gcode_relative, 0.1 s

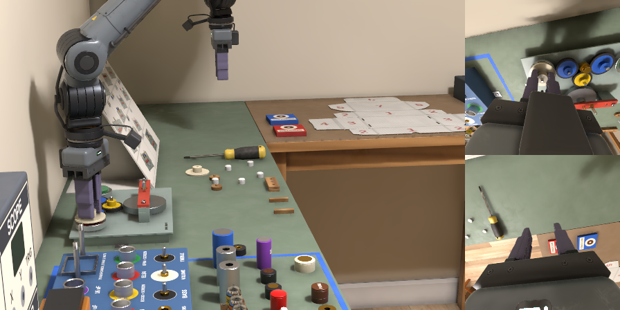R 143 -229 182, 0 0 -100, 1 -100 0, 46. L 433 466 58, 0 0 -100, -33 -94 0, 20. Base. Camera 267 1793 526, -7 -96 -27, -100 8 -2

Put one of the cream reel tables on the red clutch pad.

T2 G91 G1 X0.0 Y0.0 Z0.0 A0.0 B0.0 C0.0 S35.8
